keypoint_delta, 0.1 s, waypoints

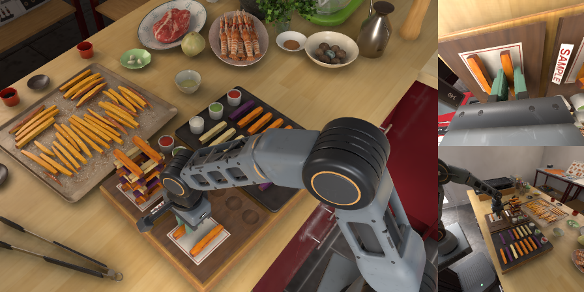R -72 848 465, 0 100 -1, -72 1 69, 14. Camera 930, 0 78 63, 100 1 0

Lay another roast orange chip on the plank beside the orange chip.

R501507500496501504502501497
